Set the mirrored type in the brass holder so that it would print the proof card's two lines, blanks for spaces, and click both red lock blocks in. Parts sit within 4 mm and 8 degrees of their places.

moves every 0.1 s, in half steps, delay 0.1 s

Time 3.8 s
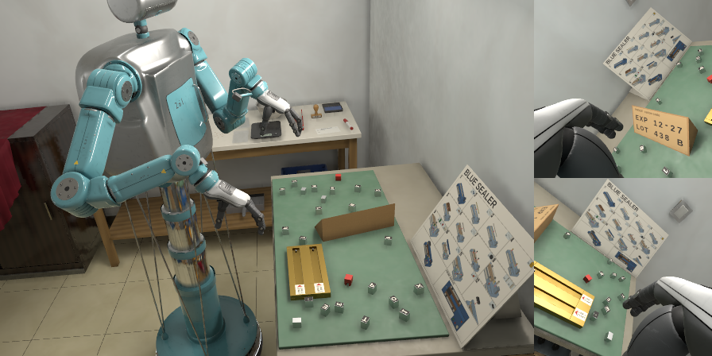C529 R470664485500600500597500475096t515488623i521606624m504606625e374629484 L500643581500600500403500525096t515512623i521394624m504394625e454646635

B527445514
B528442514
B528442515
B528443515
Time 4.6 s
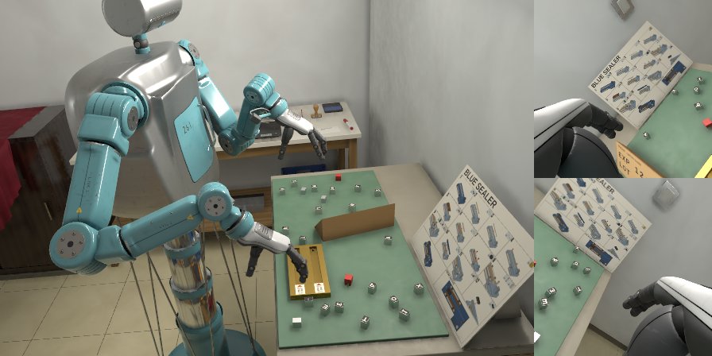C529 R492664438500600500599500484096t515488623i521606624m504606625e397629429 L514643536500600500401500516096t515512623i521394624m504394625e463646586

B515469508
B511478506
B506488503
hold
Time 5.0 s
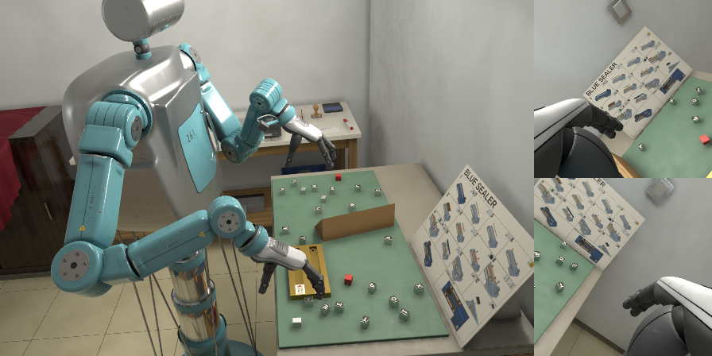C529 R499664426500600500599500486096t515488623i521606624m504606625e405629413 L519643524500600500401500514096t515512623i521394624m504394625e467646572

hold
hold
hold
hold
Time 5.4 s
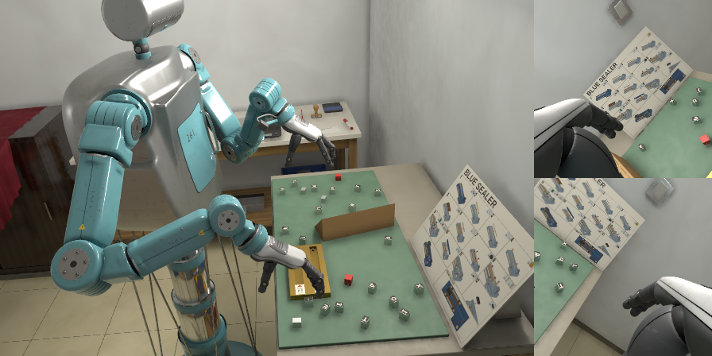C529 R499664427500600500599500486096t515488623i521606624m504606625e405629412 L518643525500600500401500514096t515512623i521394624m504394625e467646571

hold
hold
hold
hold
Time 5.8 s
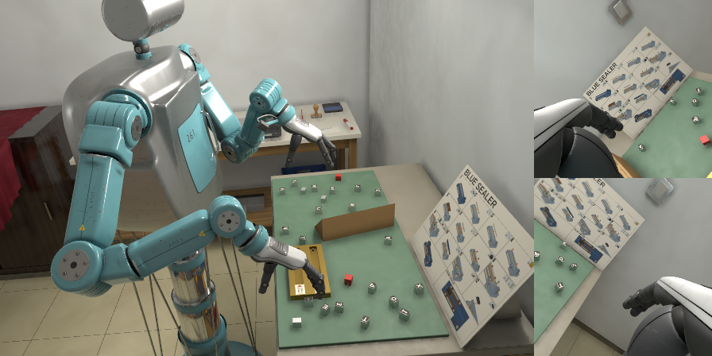C529 R499664427500600500599500486096t515488623i521606624m504606625e405629412 L518643525500600500401500514096t515512623i521394624m504394625e467646571

hold
Re501506498 Le497506490
hold
hold
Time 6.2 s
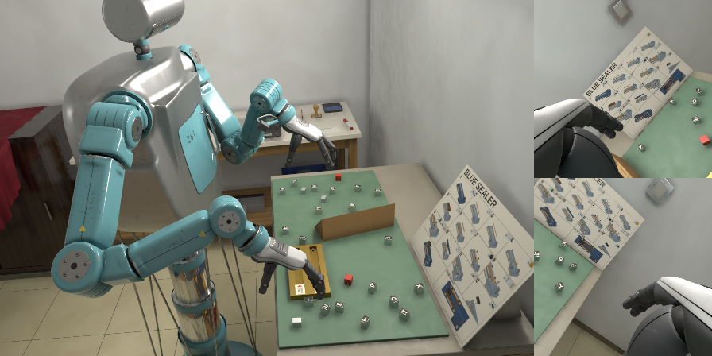C529 R499664427500600500599500486096t515488623i521606624m504606625e405630412 L518643525500600500401500514096t515512623i521394624m504394625e467646571

hold
hold
E502499
E518496
E546489
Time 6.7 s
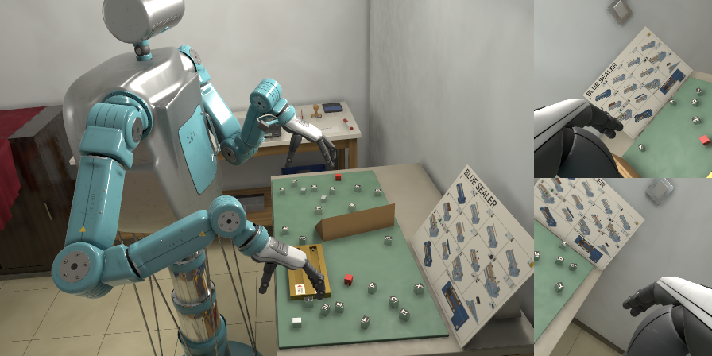C529 R499664426500600500599500486096t515488623i521606624m504606625e406630412 L518643525500600500401500514096t515512623i521394624m504394625e467647570

E572483
E581481
E568484
hold
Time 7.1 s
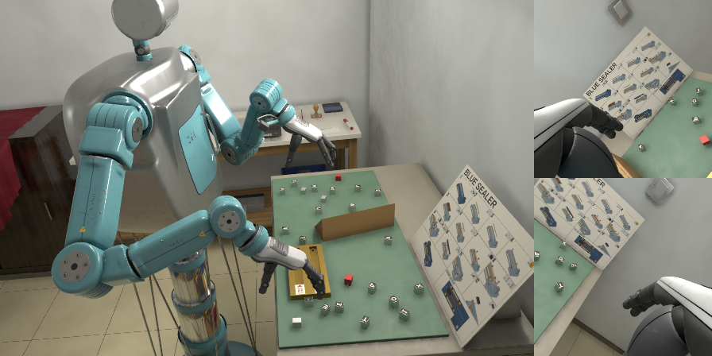C529 R499664426500600500599500486096t515488623i521606624m504606625e406630412 L518643525500600500401500514096t515512623i521394624m504394625e467647570

hold
hold
hold
hold
hold
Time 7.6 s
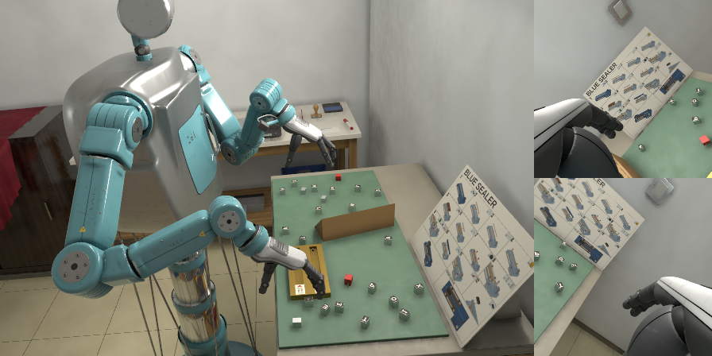C529 R499664426500600500599500486096t515488623i521606624m504606625e406630412 L518643525500600500401500514096t515512623i521394624m504394625e467647570

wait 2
Li499500500m500513500
Li496500500m500539491
Li495500500m501557468
Li495500500m502548453
Lm502525459
